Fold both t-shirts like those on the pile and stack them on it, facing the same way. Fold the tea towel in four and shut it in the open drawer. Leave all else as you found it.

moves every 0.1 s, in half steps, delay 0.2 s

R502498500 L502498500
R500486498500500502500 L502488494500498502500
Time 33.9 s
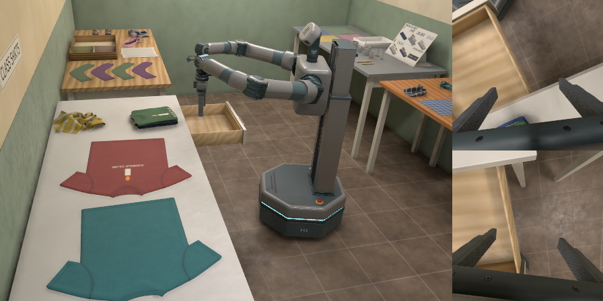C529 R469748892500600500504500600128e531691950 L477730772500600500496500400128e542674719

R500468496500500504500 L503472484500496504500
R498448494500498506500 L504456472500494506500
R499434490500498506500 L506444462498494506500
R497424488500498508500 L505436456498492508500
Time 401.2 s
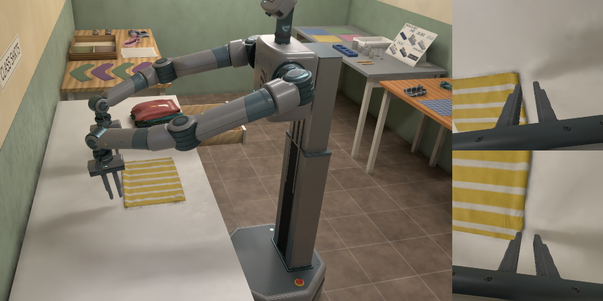C529 R384747666517599500404516476025e438657717 L402747593514599507404516476024e474660569

hold
hold
hold
hold
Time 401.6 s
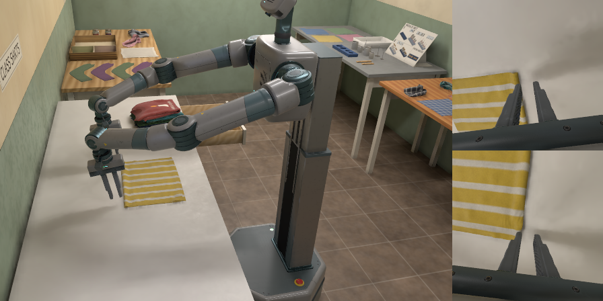C529 R384747666517599500404516476025e438657717 L402747593514599507404516476024e474660569

hold
R506498500 L506496500
Re501496488
hold
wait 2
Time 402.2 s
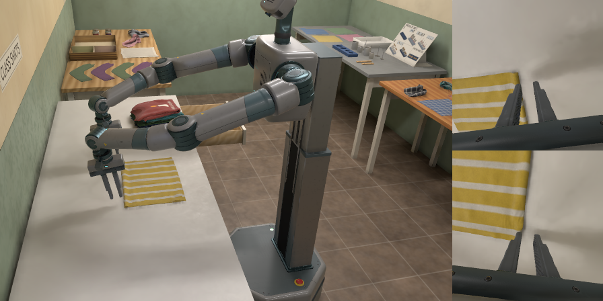C529 R384747666517599500404516475025e438657717 L403747593514599507404516476024e474660569

hold
R522480501500508506500 L504482504498506506503
R544464503499514510504 L502468508497514510505
R562452506499522512500 L501454512497522512500
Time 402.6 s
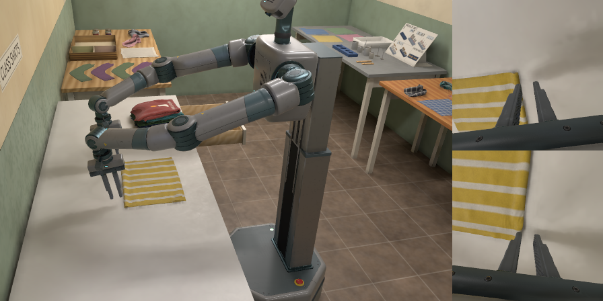C529 R384747666516599500404516476025e437656717 L403747593514599507404516476024e474660569

R572448504497526512500 L499450514497526512500
R574450502497530512500 L499452516499528512500
R576456500497530510505 L497456516499530510505
R574462498500532508500e505478550 L497462518500532508500
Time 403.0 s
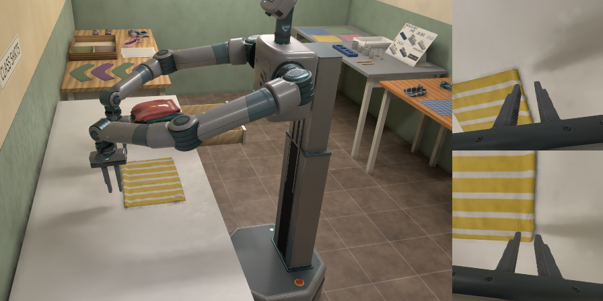C529 R393740667509600498401509488029e437652732 L402740595508600504401509488029e476657563

R574468496500532506500e504480538 L497466520500532508500
R576472494500534504500 L499474524500534506500
R579478491500536502505 L498478528502534504505
R579480489500538502500 L500480532502536504500
